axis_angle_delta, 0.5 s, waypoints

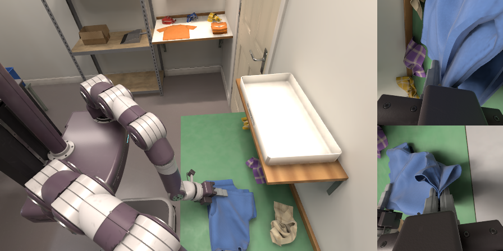R 499 -296 844, 32 55 -77, 0 -81 -58, 8. L 512 -70 824, 81 14 -57, -57 -1 -82, 8. Base. Camera 420 -443 1653, -4 68 -73, 100 -2 -7

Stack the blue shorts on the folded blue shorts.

right position: -0.1 0.1 0.0; rotation: -0.43 0.77 0.47 0.4; gripper: 0.6
left position: -0.1 0.0 -0.2; rotation: -0.70 0.46 -0.54 0.1; gripper: 0.4
base: 0.0 0.0 0.0
